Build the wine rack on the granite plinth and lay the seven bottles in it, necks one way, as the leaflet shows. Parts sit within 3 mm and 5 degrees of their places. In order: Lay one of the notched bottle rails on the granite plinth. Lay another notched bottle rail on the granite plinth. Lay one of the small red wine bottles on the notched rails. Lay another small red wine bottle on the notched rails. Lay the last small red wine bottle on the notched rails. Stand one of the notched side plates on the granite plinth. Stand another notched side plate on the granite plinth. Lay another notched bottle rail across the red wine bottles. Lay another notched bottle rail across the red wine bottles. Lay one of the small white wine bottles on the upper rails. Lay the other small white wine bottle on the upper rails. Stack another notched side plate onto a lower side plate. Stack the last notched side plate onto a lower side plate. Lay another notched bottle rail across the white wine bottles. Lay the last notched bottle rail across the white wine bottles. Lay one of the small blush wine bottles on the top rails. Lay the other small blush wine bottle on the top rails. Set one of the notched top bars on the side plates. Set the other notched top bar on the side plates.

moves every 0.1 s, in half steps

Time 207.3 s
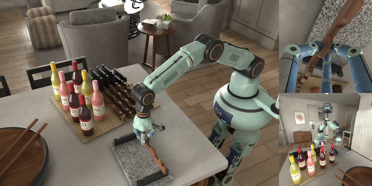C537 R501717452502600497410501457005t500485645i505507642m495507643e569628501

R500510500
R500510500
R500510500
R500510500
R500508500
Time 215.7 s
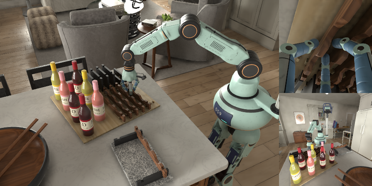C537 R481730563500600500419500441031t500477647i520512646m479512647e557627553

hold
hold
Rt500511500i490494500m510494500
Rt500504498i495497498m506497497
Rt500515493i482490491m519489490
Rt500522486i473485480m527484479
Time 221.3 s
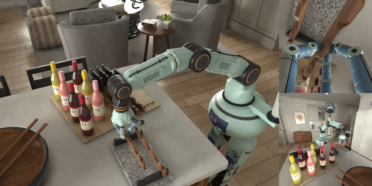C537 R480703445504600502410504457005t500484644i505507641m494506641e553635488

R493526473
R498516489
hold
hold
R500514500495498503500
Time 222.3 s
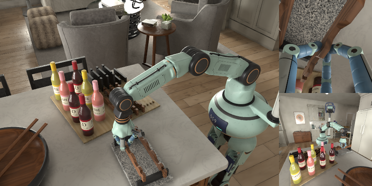C537 R480715442501600498410499456005t500484644i505507641m494506641e553636487

R500514500
hold
hold
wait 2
R498500501
R498500501501500502500
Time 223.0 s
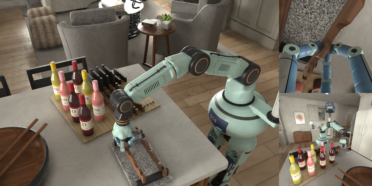C537 R480717442500600497410498456005t500484644i505507641m494506641e553636487

R498502501
R500506500
R500510500
R500510500
R500510500
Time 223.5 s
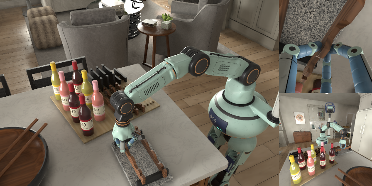C537 R479719442499600498410498456005t500484644i505507641m494506641e553636487

R500510500
R500510500
R500508500
R500500500
hold
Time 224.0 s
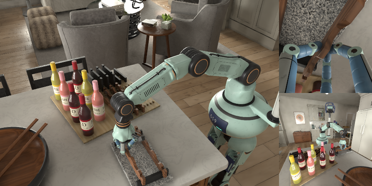C537 R479720442499600498410498456005t500485644i505507641m495507641e552637487

Rt500527483
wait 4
R503500501502500499500
R503500501502500496500
hold
R501500502
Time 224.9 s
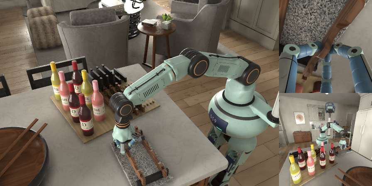C537 R480720442501600499410500456005t500485644i505507641m495507641e552638486

R501500502
R497500499
R494502499
hold
R497500499
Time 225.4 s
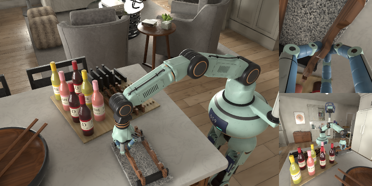C537 R479721442501600499410500456005t500485644i505507641m495507641e552639486

R499500498
hold
R502502499
hold
hold
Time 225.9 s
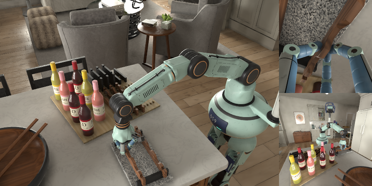C537 R480721442501600499410500456005t500485644i505507641m495507641e552639486

R501504502
R499508503
R498510501
R500510500
R500510500
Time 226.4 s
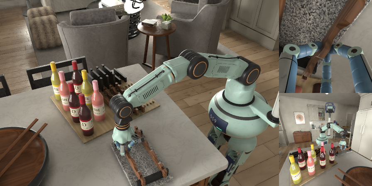C537 R479723442501600499410500456005t500485644i505507641m495507641e551639486

R500500500
hold
hold
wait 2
Rt500520489i483487486m518487485
Rt500506498i495496497m506496497
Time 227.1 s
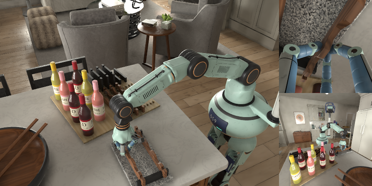C537 R479723442501600499410500456005t500485644i505507641m495507641e551639486

Rt500499500i501501500m499501500
Rt500498500i502501500m498501500
hold
hold
hold
Rt500500499
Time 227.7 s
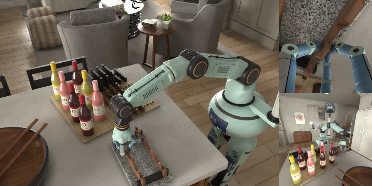C537 R479723442501600499410500456011t500482645i507509641m492508642e551639486

hold
hold
hold
R500478500t500492501i509504502m491504502
R498456504t500476501i527513504m477511504
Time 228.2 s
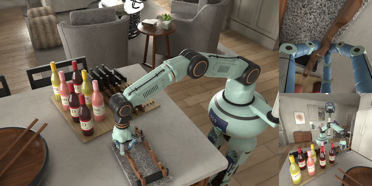C537 R479720442501600498410500456019t500477645i511510642m488510643e552639486

R486442519500500507500t500470501i534516504m469515504
R474438537501500512500t500479501i526512503m474513503
R463436555500500517500
R455440565499500523500
R453442569500502524500i502501500m497501500
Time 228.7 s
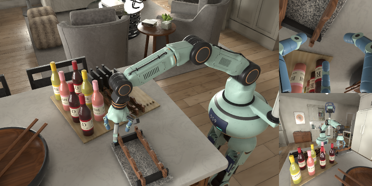C537 R470703455486599498411486456080t500452646i541524646m459524647e555627494

R452442567500502524500m498500500
R452440567500500524500t500499500
R453440566500500524500
R454440568499500527500
R454442568499500527500
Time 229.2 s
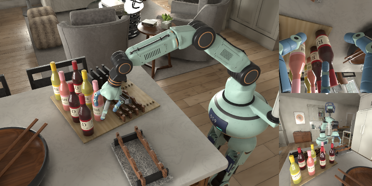C537 R456687473463593497417465456081t500451646i542524646m458524647e559615504

R458446563500502524500
R463456555499502523500
R469468543499500520500
R477482533500500514500
R487490516
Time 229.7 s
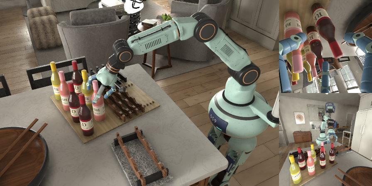C537 R447677485448585496424451457081t500451646i542524646m458524647e562609511

hold
hold
hold
R490518500
R479538498
R471554496
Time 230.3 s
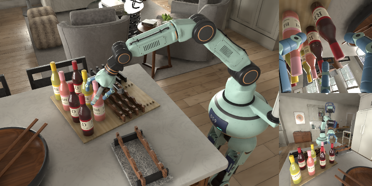C537 R445681485448585496424451457081t500451646i542524646m458524647e560612511

R466562497
R462566497499500503500
R460566498
R464558498
R469548497
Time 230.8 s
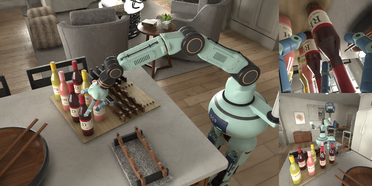C537 R435698484447585496424451458081t500451646i542524646m458524647e550625509

R476536497
R483528500
R490514500
hold
hold
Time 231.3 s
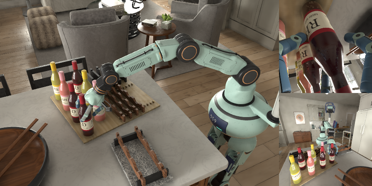C537 R431704484447585496424450458081t500451646i542524646m458524647e546632508

hold
Rt500505500i496497500m504498500
hold
Rt500505500i496497500m504498500
Rt500505500i496498500m504498500
Rt500505500i496498500m504498500
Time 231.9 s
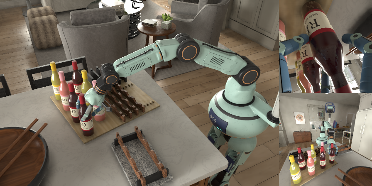C537 R431704484447584496424450458072t500456646i538522646m462522647e546631508

Rt500504500i496498500m504497500
Rt500499500i496498500m504497500
R500500500i496498500m504497500
Ri500500501m505498500
Ri501500500m505498500
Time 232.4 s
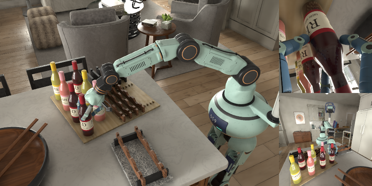C537 R431704484447584496424450458064t500457646i535520647m468518647e546631508

Rt500506499i492496498m507496498
Rt500520496i476486491m523487491
Rt500531490i462479481m536479480
Rt500533487i459477476m539477475
R500498500
R499484498m539478476
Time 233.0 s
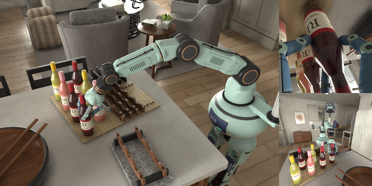C537 R431704484447585497424451457057t500461646i532518646m470517646e546631508

R499468498
R499458498
R503462501
R503474501
hold
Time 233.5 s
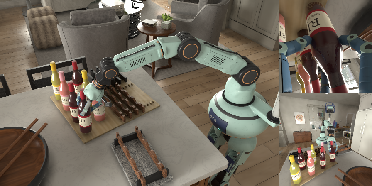C537 R431697484447585496424450458056t500462646i532518646m470516646e547630509

R501494502m539481476
hold
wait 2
R503472501
R504444499498498501500
R508416502498492504500
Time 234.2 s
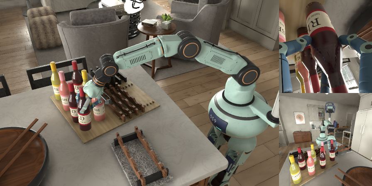C537 R431691484447584496425450457056t500462645i532518646m471516646e548628509

R514402503497484507500t500530488i459479476m539482477
R521394505497476509500
R526398506495470511500
R529410507495466513500
R529422507496464515500
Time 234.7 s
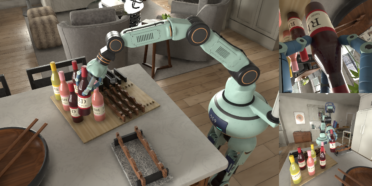C537 R436666484442579480441442443056t500462645i532518646m471516646e558613515

R529434507499464516500
R528442505499464516500
R528448505499466516500
R528452505499466516500
R528454505500464517500i458480476m540483477
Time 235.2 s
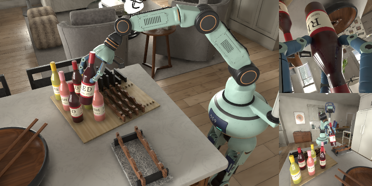C537 R443651485441570460472435430056t500462645i532518646m471516646e567603521

R529458507501464519500
R529460504502464518500
R531462503504466519500
R532462500504466519500
R534462496504466519500
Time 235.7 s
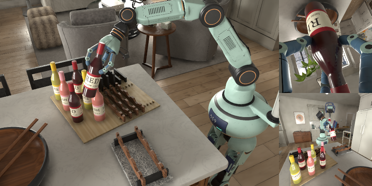C537 R450641485444562444504435424056t500462645i533518646m471517646e573599526

R536466492506466520500
R538466491508468522500
R540468487506468520500
R545468484508468522500
R547468480508468522500
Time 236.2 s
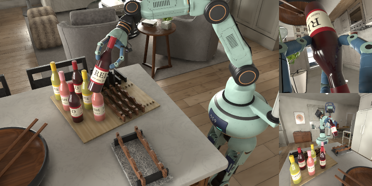C537 R461632482453555431542445428056t500462645i533518646m471517646e578595527

R549468476509470520500
R550470473510470522500
R552470469511470524500
R557472466511472524500
R560474464511472524500
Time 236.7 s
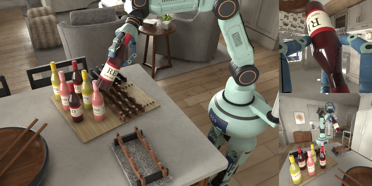C537 R474625475461554425568462437056t500462645i533518646m471517646e587591526

R562474460511472524500
R563474457514472524500
R566476452514474524500
R569476448515474526500t500528489i458480476m540483476
R572478446515474526500
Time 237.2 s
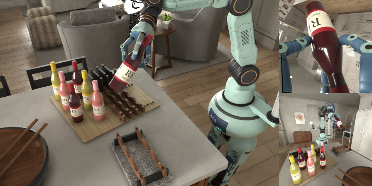C537 R493619461468556424589490456056t500463645i533518646m471517646e599586524

R575478443517476525500
R577480439517476525500
R579480436517476527500
R577484435517478527500
R575486439518480526500
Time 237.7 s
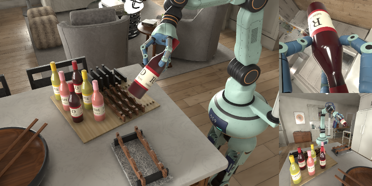C537 R514615444470561427595519477055t500464645i532519646m471517646e613583524

R570490442519480528500
R566492445519480528500
R562496445519480528500
R555500450519482528500t500525491i458479476m541484476
R550506456519482528500
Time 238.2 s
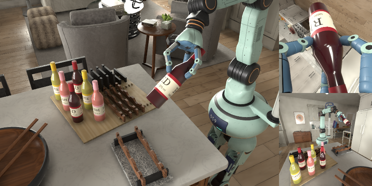C537 R531615429466567434589545500055t500465645i532520646m471517646e619582526

R543510461519484528500
R537514465520486530500
R530516470519486528500
R519510482510490518500t500523491m542483475
R507500495502496506500
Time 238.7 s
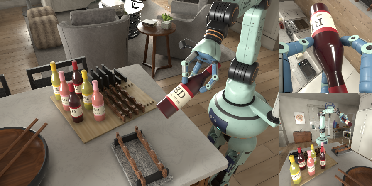C537 R540619420458569441576563519055t500467645i532522646m471518646e620582526

hold
hold
hold
R503498501499500503500
R505506497504498509500
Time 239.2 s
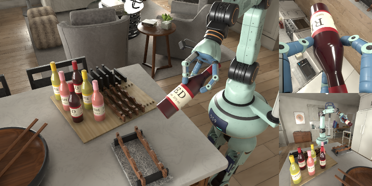C537 R540619420458569441575563520055t500467645i532522646m471518646e620582526

R511518488514494520500t500521492m542484475
R513530484521490527500
R509538484523490530500
R500548490524490532500
R492552496522490531500
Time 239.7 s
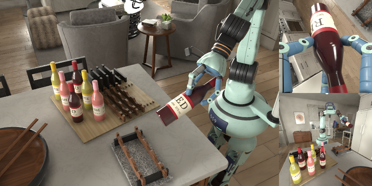C537 R541629417447568450558573537055t500467645i532522646m472519646e619582524

R483558504523492530500
R475564510523494530500m543484474
R469568514523496530500
R465566517522496529500
R466566518520498525500
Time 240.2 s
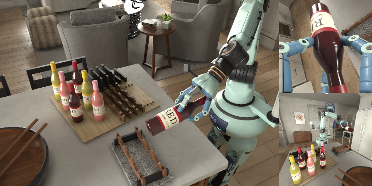C537 R533647419432562461535575556055t500467645i532522646m472519646e615583518

R468566517517498525500t500520493m543485475
R470568516517498525500
R470572516519500524500
R470578516519502524500
R468588517518500526500
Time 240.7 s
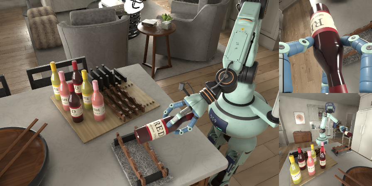C537 R524667423420552470519569569055t500467645i532522646m472519646e609586506

R470598516517500525500
R473602514516502523500
R477600513512502518500
R482596510509502513500
R490582507505502511500
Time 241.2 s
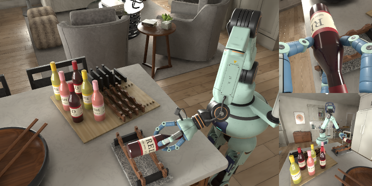C537 R517695426412542476509562578055t500467645i532522646m472519646e596598487

R498560504
R501536504t500519493i458477475m543486474
Rm543486475
R501498502501500502500
hold
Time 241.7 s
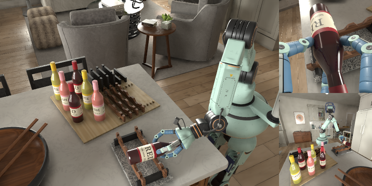C537 R516704427411540477508561579055t500467645i532521646m472519646e592603480

hold
R504506502499494503500t500518493i458478475m544486474
R508516504499488503500
R509526506500488500500
R509530506500490500500
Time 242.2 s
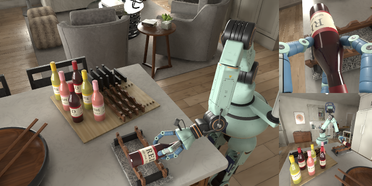C537 R517708427413541472502561580055t500467645i532521646m472520646e591604480

R506530505
R501522502499496503500
R500510500
hold
R503496501t500517494
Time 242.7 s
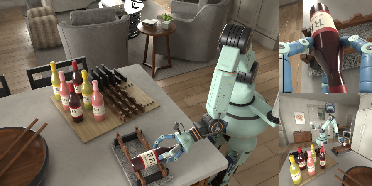C537 R518713428414541469500560580055t500467645i532521646m472520646e588607478

Ri457478475
hold
Rm544487474
R501498502498502501500
R500502500
R500504500
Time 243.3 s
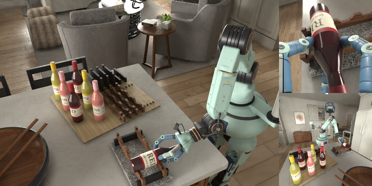C537 R518714428414541470501561580055t500467645i532521646m472520646e588608477

R500504500m544486474
R501506502
R501508502i457479475
R501498502t500517494m544486473
R500496500m544486473
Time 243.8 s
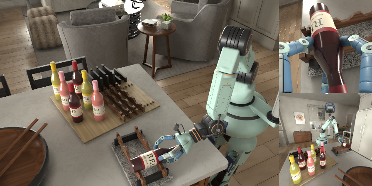C537 R518714428414541469500561580055t500467645i533521646m472520646e588609477

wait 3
Rm544486474
R500500500500500500500t500515495i461480479m541483476
Rt500507498i480491494m519492493
Rt500499500i500500501m500501500
Rt500498500i502501500m498502500
Rt500496500i503502500m497503500
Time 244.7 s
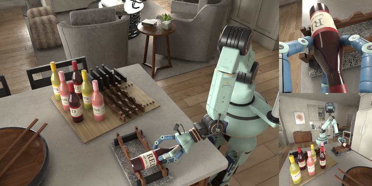C537 R518714428414541470501560580058t500465645i534522647m470520647e588608477

Rt500491501i506503500m492504500
Ri507502500m491503500
Rt500494501i503500500m493501500
Rm497500500
Ri498498500
hold
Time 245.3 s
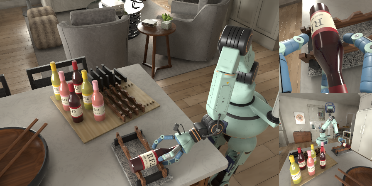C537 R518714428414541470501560580074t500456646i539523647m461523647e588608477

Ri499499500m500499500
hold
Rt500497500i502501500m498501500
R514494503502500496500t500495500i503502500m497502500
R534484503504500488500t500496500
R552474505506500481500i502501500
R564468509509500477500
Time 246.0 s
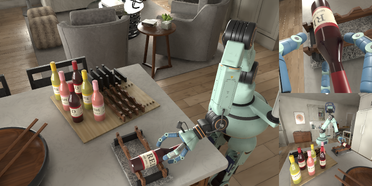C537 R524712429418549471506558581081t500451646i542524647m458524647e593603481

R562460513501504477500
R550454516494510480500
R525452519486516483500
R498454518480522485500
R478458520477524487500
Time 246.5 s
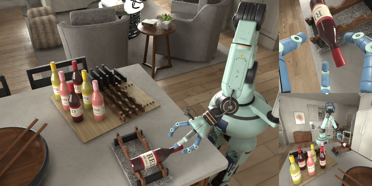C537 R534700433424560474524562575081t500451646i542524647m458524646e603591495

R469460519477524487500
R466462518477524487500
R466464518477524487500
R464464518477524487500
R462466519478524486500
